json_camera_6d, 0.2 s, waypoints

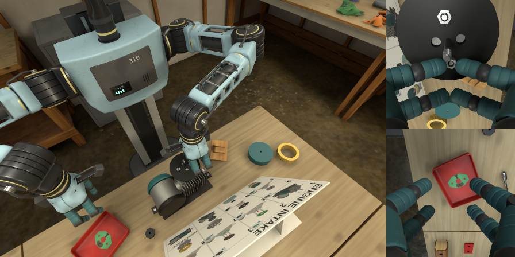R -274 200 510, 7 60 79, 54 64 -54, 41, tips 18 -29 131, 19 29 131, -19 28 131, -19 -29 131. L 8 101 606, 7 60 80, -42 -70 57, 7, tips 19 12 109, 19 -12 109, -19 -9 107, -19 8 107. Base. Camera 723, -7 -60 -79
{"right": {"position": [-0.274, 0.200, 0.510], "rotation": [0.837, -0.470, 0.281, 0.543, 0.644, -0.539], "gripper": 0.041, "thumb": [0.018, -0.029, 0.131], "index": [0.019, 0.029, 0.131], "middle": [-0.019, 0.028, 0.131], "ring": [-0.019, -0.029, 0.131]}, "left": {"position": [0.008, 0.101, 0.606], "rotation": [-0.904, 0.376, -0.206, -0.422, -0.705, 0.570], "gripper": 0.007, "thumb": [0.019, 0.012, 0.109], "index": [0.019, -0.012, 0.109], "middle": [-0.019, -0.009, 0.107], "ring": [-0.019, 0.008, 0.107]}, "base": [0.000, 0.000, 0.000]}

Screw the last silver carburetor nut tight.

{"right": {"position": [-0.274, 0.200, 0.510], "rotation": [0.837, -0.469, 0.282, 0.543, 0.645, -0.539], "gripper": 0.042, "thumb": [0.018, -0.029, 0.131], "index": [0.019, 0.029, 0.131], "middle": [-0.019, 0.029, 0.131], "ring": [-0.019, -0.029, 0.131]}, "left": {"position": [0.000, 0.094, 0.611], "rotation": [-0.452, 0.730, -0.513, -0.889, -0.325, 0.321], "gripper": 0.007, "thumb": [0.019, 0.012, 0.109], "index": [0.019, -0.011, 0.109], "middle": [-0.019, -0.011, 0.108], "ring": [-0.019, 0.011, 0.108]}, "base": [0.000, 0.000, 0.000]}
